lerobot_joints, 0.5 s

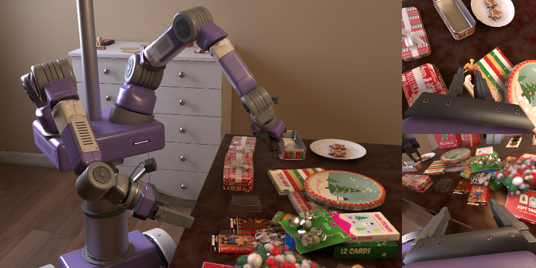R joints 3 66 -11 66 65 59 54, 629 -46 855, 23 84 -49, 96 -26 0, 94. L joints -11 49 -38 91 143 -48 119, 466 414 864, -15 55 -82, 96 27 0, 26. Torso joints 181. Camera 1466 -550 1409, -78 52 -34, 56 83 0
{"right_j1.pos": 3.2, "right_j2.pos": 66.1, "right_j3.pos": -11.5, "right_j4.pos": 66.1, "right_j5.pos": 64.9, "right_j6.pos": 59.0, "right_j7.pos": 53.8, "right_grip.pos": 100, "left_j1.pos": -11.1, "left_j2.pos": 49.3, "left_j3.pos": -37.5, "left_j4.pos": 91.2, "left_j5.pos": 142.7, "left_j6.pos": -48.3, "left_j7.pos": 118.9, "left_grip.pos": 28, "t1.pos": 181.3}

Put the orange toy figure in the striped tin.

{"right_j1.pos": 3.3, "right_j2.pos": 66.1, "right_j3.pos": -11.5, "right_j4.pos": 66.0, "right_j5.pos": 64.9, "right_j6.pos": 59.0, "right_j7.pos": 53.8, "right_grip.pos": 100, "left_j1.pos": 5.1, "left_j2.pos": 45.6, "left_j3.pos": -34.8, "left_j4.pos": 86.0, "left_j5.pos": 144.7, "left_j6.pos": -54.4, "left_j7.pos": 121.5, "left_grip.pos": 22, "t1.pos": 181.9}
